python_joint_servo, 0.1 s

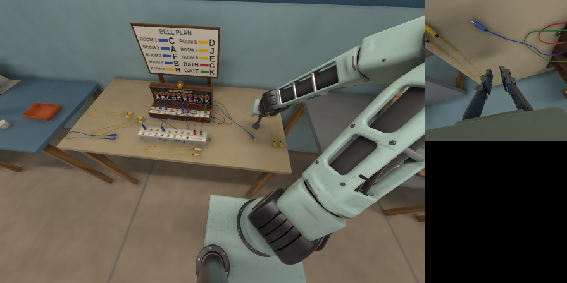R joints 46 32 50 131 62 -24 -71, 547 -23 135, 58 -4 -81, 8 100 1, 23. Torso joints 404. Base. Camera -11 143 687, 54 7 -84, 13 -99 0
arm.servo_j([0.800, 0.556, 0.873, 2.292, 1.079, -0.417, -1.235])
arm.gripper.move(0.023)
torso.move(0.404)
base.move(0.000, 0.000, 0.000)

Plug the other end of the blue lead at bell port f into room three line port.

arm.servo_j([0.652, 0.583, 0.874, 2.253, 1.304, -0.674, -1.090])
